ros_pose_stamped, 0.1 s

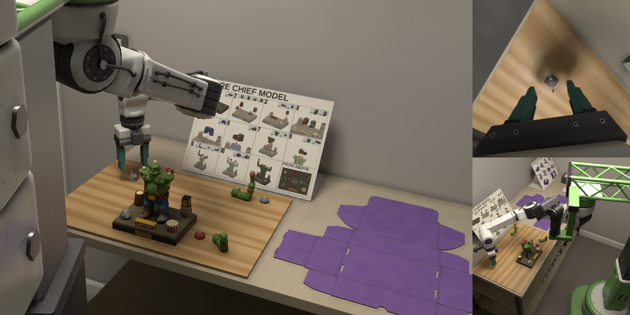R 854 1 902, 0 0 -100, 51 -86 0, 60. Base. Camera -626 -253 1651, 90 -3 -43, 0 -100 7
pose: {position: {x: 0.8544, y: 0.0007, z: 0.9024}, orientation: {x: -0.964, y: -0.265, z: 0.002, w: 0.000}}
gripper: {position: 0.0595}
base: {forward: 0.0000, left: 0.0000, turn_left: 0.000}

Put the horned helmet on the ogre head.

pose: {position: {x: 0.8544, y: 0.0002, z: 0.8859}, orientation: {x: -0.965, y: -0.261, z: -0.001, w: -0.002}}
gripper: {position: 0.0555}
base: {forward: 0.0001, left: -0.0002, turn_left: 0.000}
